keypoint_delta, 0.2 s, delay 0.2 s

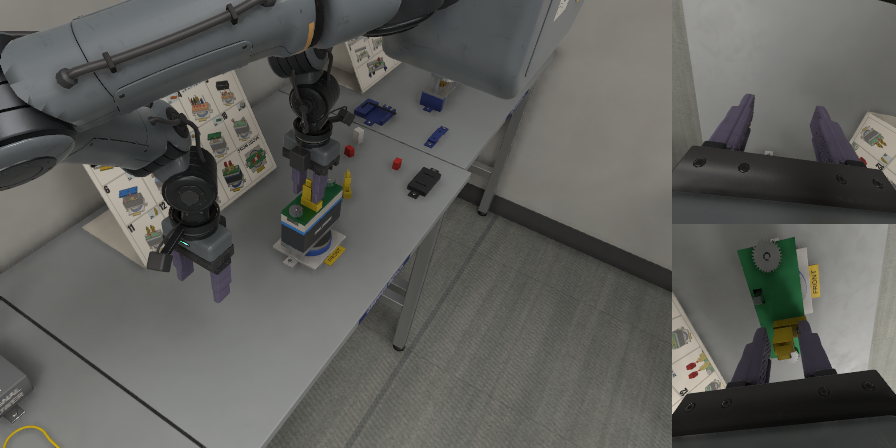R 6 695 813, 0 100 0, 84 0 -55, 34. L -153 685 565, 0 100 0, -84 0 54, 65. Base. Camera 858, 6 69 72, 100 -8 0

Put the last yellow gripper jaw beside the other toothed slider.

R501482502497501502504501497 L500500500500500499500500500 B500500500
